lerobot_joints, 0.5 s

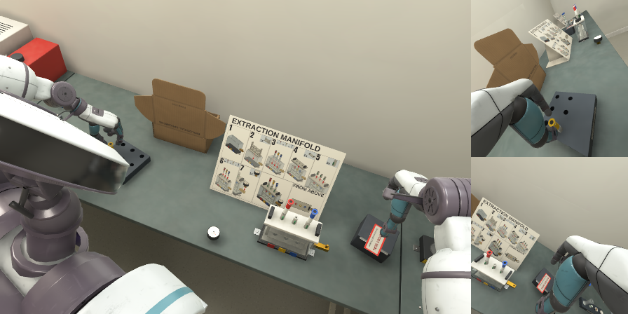R joints 84 78 -46 116 82 -74 18, 636 -404 416, 0 0 -100, 95 31 0, 59, tips 22 3 153, 21 113 155, 9 54 93. L joints 34 98 -51 112 125 -20 -55, 490 507 90, 3 -4 -100, -77 64 -5, 14, tips 22 -34 153, 23 -83 155, 9 -54 93. Torso joints 500. Camera 39 -313 1063, 56 33 -76, 61 -78 11
{"right_j1.pos": 83.6, "right_j2.pos": 78.1, "right_j3.pos": -45.7, "right_j4.pos": 115.5, "right_j5.pos": 81.8, "right_j6.pos": -73.6, "right_j7.pos": 17.7, "right_grip.pos": 50, "right_thumb_x.pos": 21.6, "right_thumb_y.pos": 3.5, "right_thumb_z.pos": 153.3, "right_index_x.pos": 21.3, "right_index_y.pos": 112.7, "right_index_z.pos": 154.7, "right_middle_x.pos": 8.6, "right_middle_y.pos": 54.0, "right_middle_z.pos": 92.6, "left_j1.pos": 34.2, "left_j2.pos": 98.0, "left_j3.pos": -50.5, "left_j4.pos": 111.6, "left_j5.pos": 125.1, "left_j6.pos": -20.5, "left_j7.pos": -55.2, "left_grip.pos": 12, "left_thumb_x.pos": 21.6, "left_thumb_y.pos": -33.9, "left_thumb_z.pos": 152.8, "left_index_x.pos": 23.2, "left_index_y.pos": -82.6, "left_index_z.pos": 155.0, "left_middle_x.pos": 8.9, "left_middle_y.pos": -54.5, "left_middle_z.pos": 92.8, "t1.pos": 500.5}

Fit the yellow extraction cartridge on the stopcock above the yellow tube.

{"right_j1.pos": 83.7, "right_j2.pos": 78.1, "right_j3.pos": -45.7, "right_j4.pos": 115.5, "right_j5.pos": 81.8, "right_j6.pos": -73.7, "right_j7.pos": 17.7, "right_grip.pos": 50, "right_thumb_x.pos": 21.7, "right_thumb_y.pos": 3.3, "right_thumb_z.pos": 153.3, "right_index_x.pos": 21.2, "right_index_y.pos": 112.6, "right_index_z.pos": 154.7, "right_middle_x.pos": 8.6, "right_middle_y.pos": 54.4, "right_middle_z.pos": 92.4, "left_j1.pos": 33.7, "left_j2.pos": 96.6, "left_j3.pos": -51.0, "left_j4.pos": 110.7, "left_j5.pos": 124.3, "left_j6.pos": -19.8, "left_j7.pos": -55.7, "left_grip.pos": 12, "left_thumb_x.pos": 21.5, "left_thumb_y.pos": -34.0, "left_thumb_z.pos": 152.8, "left_index_x.pos": 23.2, "left_index_y.pos": -82.2, "left_index_z.pos": 154.5, "left_middle_x.pos": 8.8, "left_middle_y.pos": -54.7, "left_middle_z.pos": 92.3, "t1.pos": 500.5}
